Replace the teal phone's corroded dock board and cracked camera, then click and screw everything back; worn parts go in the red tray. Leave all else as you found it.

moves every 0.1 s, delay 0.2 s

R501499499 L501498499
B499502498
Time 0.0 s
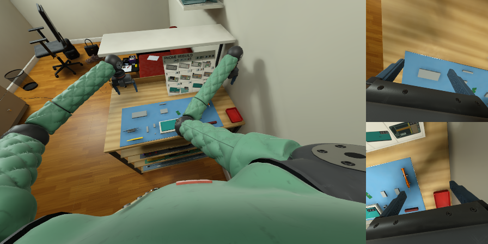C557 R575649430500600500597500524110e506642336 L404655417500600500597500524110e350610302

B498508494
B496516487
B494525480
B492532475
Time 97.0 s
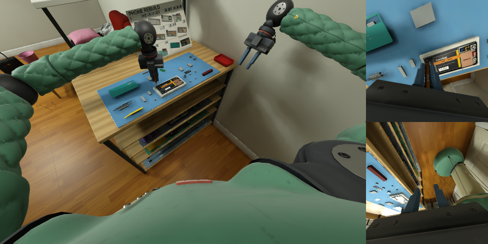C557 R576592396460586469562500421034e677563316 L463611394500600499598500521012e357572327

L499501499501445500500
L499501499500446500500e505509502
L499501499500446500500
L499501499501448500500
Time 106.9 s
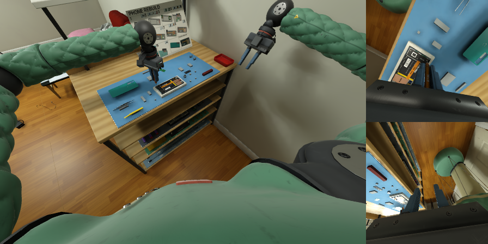C557 R576592396460586469562500421034e677563316 L463611394500600500419500558012e355561328

L499500499500510500500
hold
hold
L499501499501499500500
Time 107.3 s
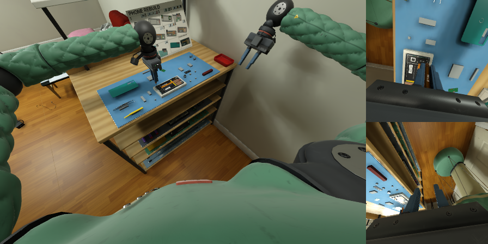C557 R576592396460586469562500421034e677563316 L463611394500600500441500581012e355561328

L499501499501494500500e504500503
L499501499500475500500
L499501499500455500500
L499501499500446500500e503506502
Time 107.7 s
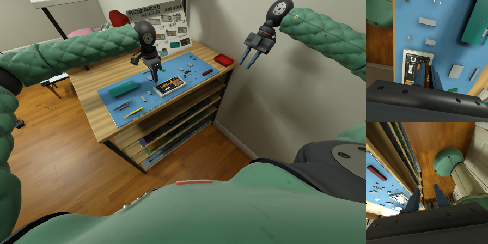C557 R576592396460586469562500421034e677563316 L463611394500600500439500579012e355561328

L499501499500445500500
L500501498500443500500
L500501498500443501500
L500501499500445500500e503505502
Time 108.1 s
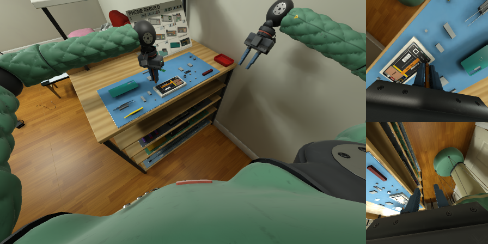C557 R576592396460586469562500421034e677563316 L463611394500600500402500518012e355562327

L499501499500444500500
L499501499500444500500
L500501499500443500500
L500501499501445500500e505507503
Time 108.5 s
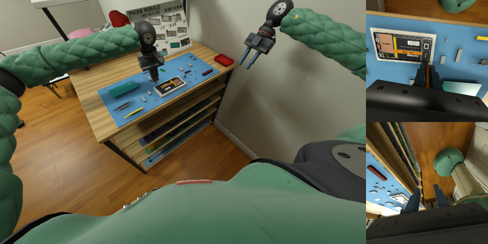C557 R576592396460586469562500421034e677563316 L463611394500600500420500440012e355563328

L500501498501444500500
L499501498500444500500
L499501499500444499500e504507502
L499501499500444500500
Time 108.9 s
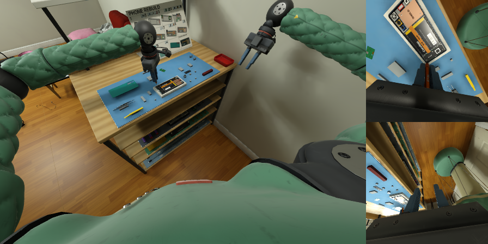C557 R576592396460586469562500421034e677563316 L463611394499600500491500400012e356566327

L500501499500444500500
L500501499500445500500
L499501499501445500500e504507502
L499501499501444500500
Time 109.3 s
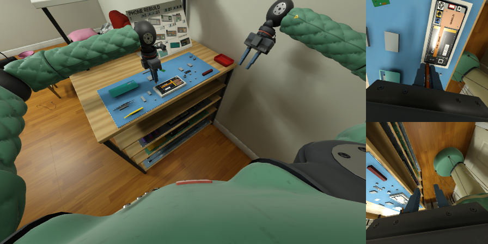C557 R576592396460586469562500421034e677563317 L463611394500600500568500427012e356568327

L499501499500443500500
L499501499500445500500e505510502
L499501499500444500500
L499501499500444500500e503508501
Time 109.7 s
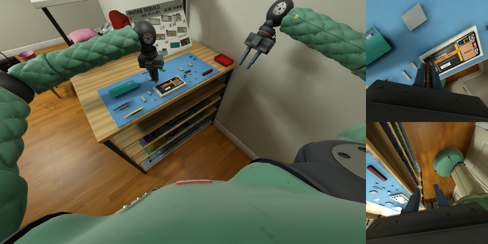C557 R576592396460586469562500421034e677563317 L463611394500600500600500500012e356571327

L499501499500445500500
L499501499500444501500
L499501499500443501500
L499501499500444500500e504510501
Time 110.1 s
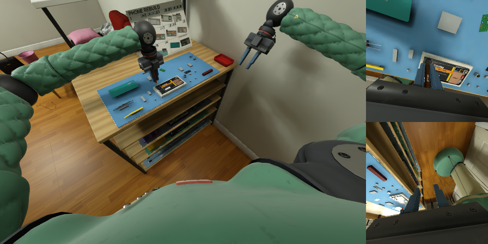C557 R576592396460586469562500421034e677563316 L463611394501600500568500573012e357573327

L498501499501447500500
L498501498501459500500
L499501498500475501500
L499501499499489500500
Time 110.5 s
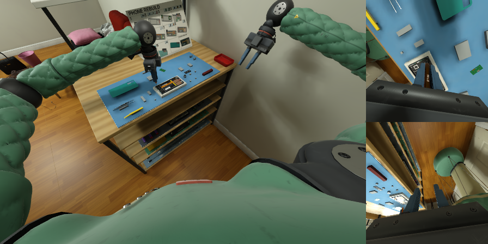C557 R576592396460586469562500421034e677563316 L463610394500600500494500600012e358577327

L499501499500496500500
hold
hold
L499496499
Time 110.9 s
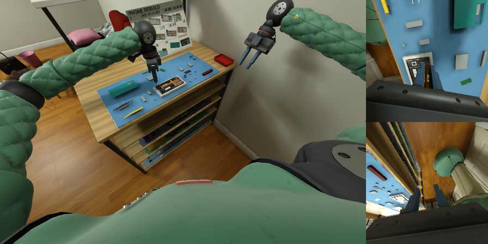C557 R576592396460586469562500421034e677563316 L463611394500600500471500596012e358578327

L499490499
L502487500500504500500
L506489501500510500500
L512493504500518500500
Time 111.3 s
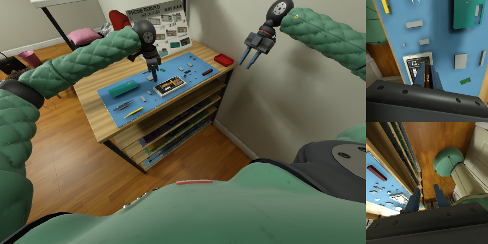C557 R576592396460586469562500421034e677563316 L463609394500600500471500596012e358577327

L517497507500526500500e517493514
L521498510500533500500
L523498511500537500500
L525499511501538500500
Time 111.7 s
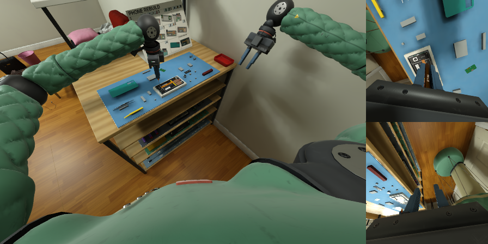C557 R576592396460586469562500421034e677563316 L468607396500600500496500600012e362575331

L525498511501539499500
L525498511500539499500e527494517
L524498510500538500500e526493516
L525498511501539500500e528494516
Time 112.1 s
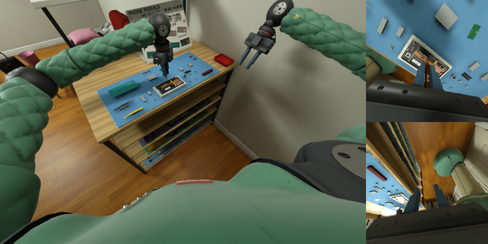C557 R576592396460586469562500421034e677563316 L478607401500600500551500586012e371572337

L524499511501538500500e527497514
L524499510500538500500e528496514
L525499510500539500500e529494514
L524498511501538499500
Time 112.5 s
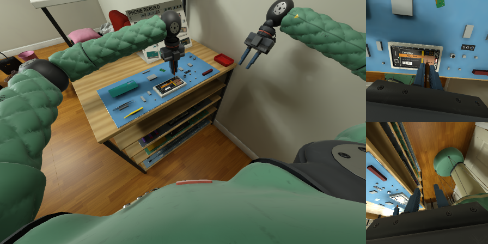C557 R576592396460586469562500421034e677563316 L489607406500600500589500545012e381569343

L524497511501538499500
L524498510500537500500
L524498511500538500500
L524499511501538500500e531495511
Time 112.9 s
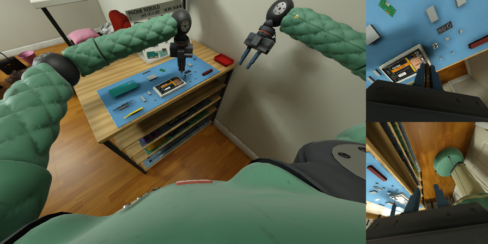C557 R576592396460586469562500421034e677563316 L500607412500600500599500488012e391566348

L524499510501538500500e531495510
L525498511501539500500e534496510
L525497511500539500500e534494509
L524498510500538500500
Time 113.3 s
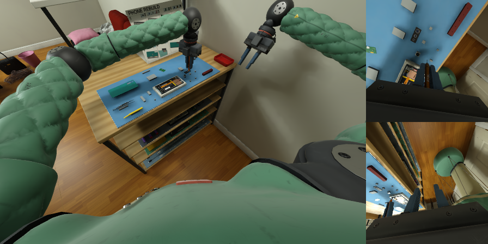C557 R576592396460586469562500421034e677563316 L511607417500600500577500436012e402563352

L524498511501538500500
L524498511501538499500
L524498511501537499500
L522498510501534500500e534496505
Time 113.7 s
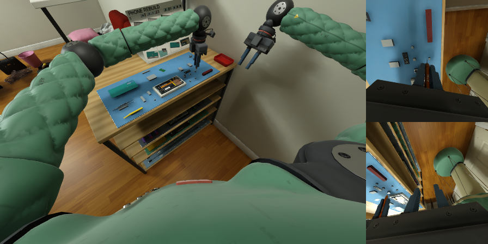C557 R575592396460586469562500421034e677563316 L522607422500600500529500404012e414561355

L518498508501529500500e530495504
L513499505500523500500
L509502502500515500500
L504507501500509500500
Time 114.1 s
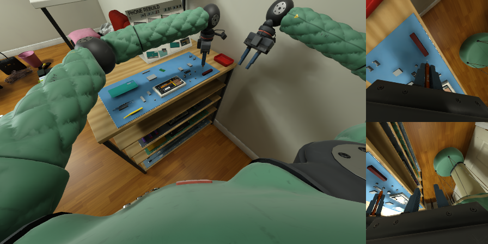C557 R575592396460586469562500421034e676563316 L531607427500600500479500402012e425558357

L502511500
L500510499
L500505499
L499501499
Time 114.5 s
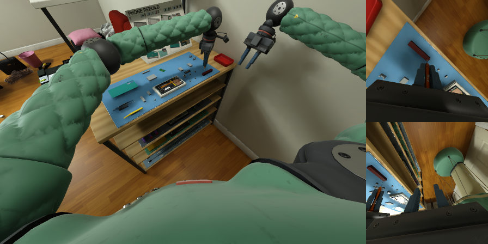C557 R575592396460586469562500421034e676563316 L534610428500600500464499407012e429560357

hold
hold
hold
hold
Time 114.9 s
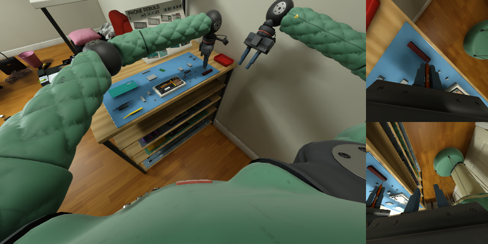C557 R575592396460586469562500421034e676563316 L534612428500600500464500407012e429561357

hold
hold
hold
hold
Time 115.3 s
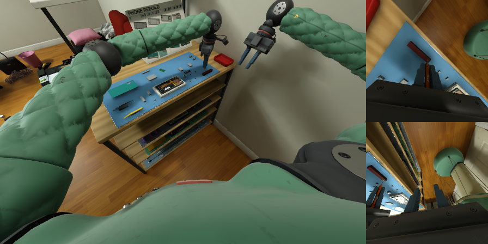C557 R575592396460586469562500421034e676563316 L534612428500600500464500407012e429561357

L500499498
hold
L499499499
L499500499
hold
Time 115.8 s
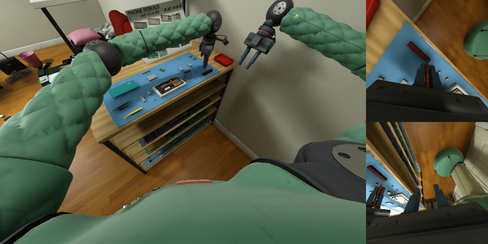C557 R575592396460586469562500421034e676563316 L534612428500600500464500407012e429561357

hold
L499499499
L499498499
hold
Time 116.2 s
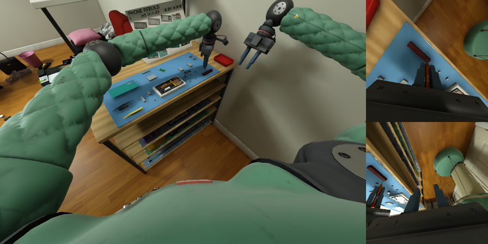C557 R575592396460586469562500421034e676563316 L534612428500600500464500407012e429561357

hold
hold
hold
hold
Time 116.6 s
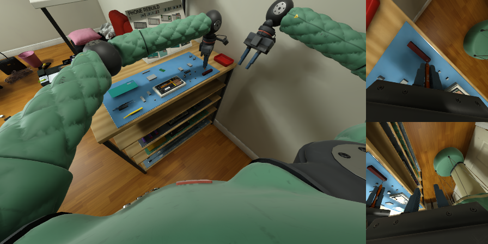C557 R575592396460586469562500421034e676563316 L534612428500600500464500407012e429561357

hold
hold
L500499498
hold
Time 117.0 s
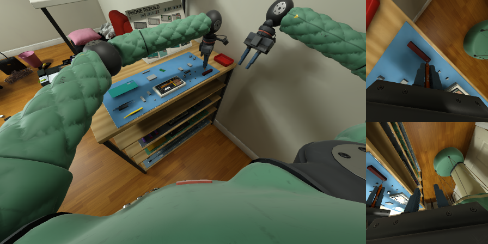C557 R575592396460586469562500421034e676563316 L534612428500600500464500407012e429561357

hold
hold
hold
L499498499
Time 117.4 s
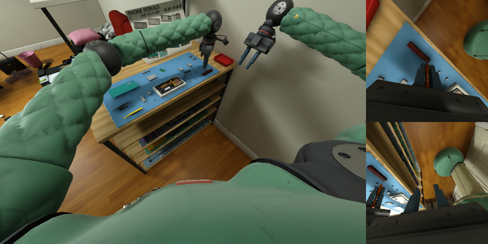C557 R575592396460586469562500421034e676563316 L534612428500600500464500407012e429561357

hold
hold
hold
hold
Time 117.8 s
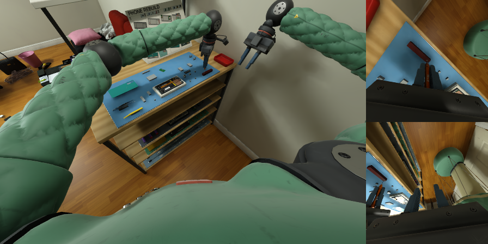C557 R575592396460586469562500421034e676563316 L534612428500600500464500407012e429561357

hold
hold
hold
hold
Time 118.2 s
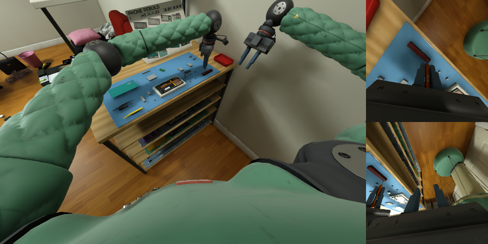C557 R575592396460586469562500421034e676563316 L534612428500600500464500407012e429561357

hold
hold
hold
hold
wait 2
